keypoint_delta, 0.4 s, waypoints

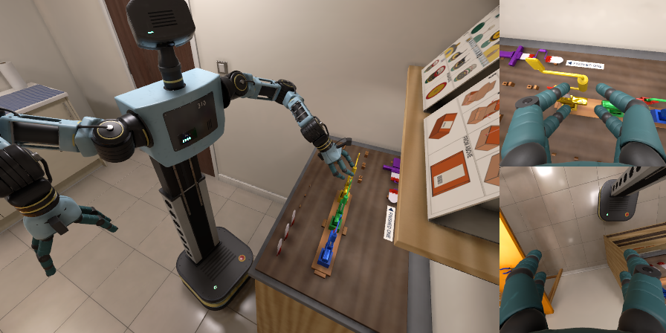R -398 456 273, 0 100 0, 65 0 76, 112, tips 19 -66 131, 19 66 131, -19 66 131, -19 -66 131. L 363 623 668, 67 71 -24, -35 2 -94, 35, tips 19 26 131, 19 -26 131, -19 -26 131, -19 26 131. Base. Camera 1725, -2 66 75, 100 3 0

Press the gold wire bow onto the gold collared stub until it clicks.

R500500500500500500500500500t500500500i500500500m500500500r500500500 L463453513t500501500i500500500m500500500r500499500 B500500500
